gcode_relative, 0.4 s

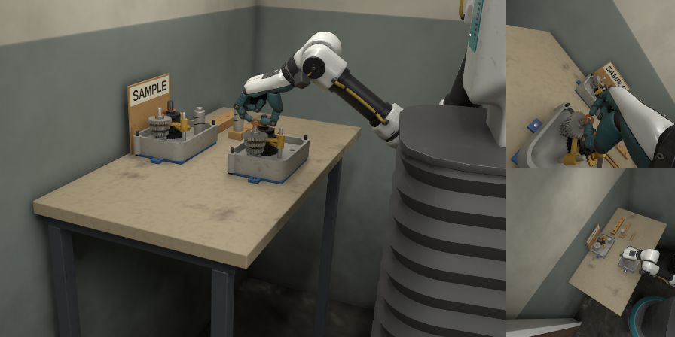R 465 -288 915, 20 -18 -96, 98 4 20, 9, tips 17 27 106, 18 58 109, 7 44 68, -10 41 60, -21 41 54. Base. Camera 186 857 1261, 22 -91 -36, -97 -25 4

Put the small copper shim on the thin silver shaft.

G91 G1 X-0.3 Y-0.3 Z-5.6 A7.9 B7.9 C0.6 S6.5
